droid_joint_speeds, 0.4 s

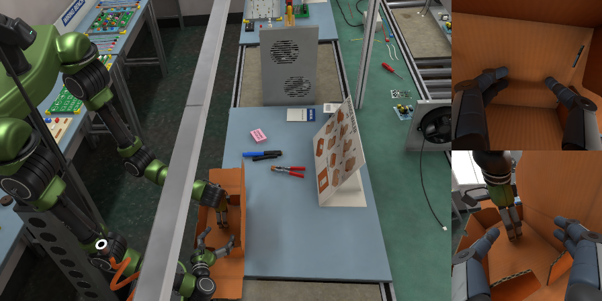R joints 7 11 55 77 -108 -28, 510 -40 90, 43 90 -5, 90 -42 6, 90, tips 0 -55 146, 12 52 147, -12 52 147. L joints -25 13 77 -37 -104 -66, 509 91 20, 7 -1 -100, -4 100 -2, 60, tips 0 39 145, 12 -38 146, -12 -38 146. Torso joints 713. Base. Camera 751 -873 1342, -14 71 -69, 99 10 -11

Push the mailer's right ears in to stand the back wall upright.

[0.00, 0.00, 0.00, 0.02, 0.05, -0.03, 0.55, 0.000, 0.032, 0.000, 0.000, -0.035, 0.000, 0.000, -0.032, 0.000, 0.00, 0.00, 0.00, 0.00, 0.00, 0.00, 0.52, 0.000, 0.000, 0.000, 0.000, 0.000, 0.000, 0.000, 0.000, 0.000, 0.000, 0.000, 0.000, 0.000]
